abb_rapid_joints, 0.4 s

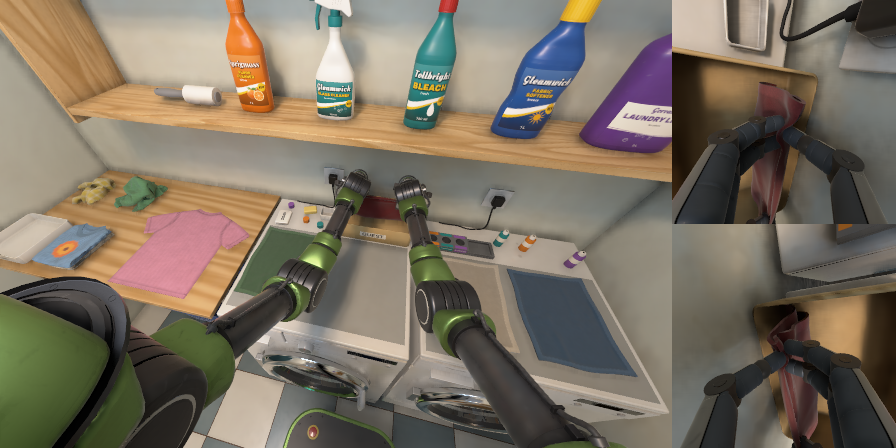R joints -16 50 48 -26 -35 -150, 875 -31 116, 44 3 -90, -90 2 -44, 0, tips 0 -7 141, 12 8 144, -12 7 144. L joints -9 44 60 -21 -40 -155, 866 138 116, 44 2 -90, 89 12 44, 0, tips 0 7 142, 12 -8 145, -12 -8 144. Torso joints 600. Base. Camera 114 22 756, 66 19 -73, 27 -96 0
T_ROB_R: MoveAbsJ [-16.3,50.1,47.5,-25.6,-35.1,-150.2], vmax, fine, tool0;
T_ROB_R: g_MoveTo 0.0;
T_ROB_R: Set_thumb [0.0,-6.6,141.0];
T_ROB_R: Set_index [11.5,8.3,144.0];
T_ROB_R: Set_middle [-11.5,7.1,143.6];
T_ROB_L: MoveAbsJ [-8.8,43.7,59.6,-21.1,-39.8,-155.5], vmax, fine, tool0;
T_ROB_L: g_MoveTo 0.0;
T_ROB_L: Set_thumb [0.0,7.3,141.6];
T_ROB_L: Set_index [11.5,-8.0,144.5];
T_ROB_L: Set_middle [-11.5,-7.7,143.9];
Set_torso [600.4];
Set_base [0.0,0.0,0.0];

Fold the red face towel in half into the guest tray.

T_ROB_R: MoveAbsJ [-16.3,51.0,46.9,-19.8,-43.2,-155.2], vmax, fine, tool0;
T_ROB_R: Set_thumb [0.0,15.3,127.7];
T_ROB_R: Set_index [11.5,-10.9,134.0];
T_ROB_R: Set_middle [-11.5,-11.1,134.0];
T_ROB_L: MoveAbsJ [-8.8,44.6,58.9,-16.8,-48.2,-159.2], vmax, fine, tool0;
T_ROB_L: Set_thumb [0.0,-16.0,127.1];
T_ROB_L: Set_index [11.5,12.3,134.3];
T_ROB_L: Set_middle [-11.5,11.4,134.0];
Set_base [0.0,-0.1,0.0];
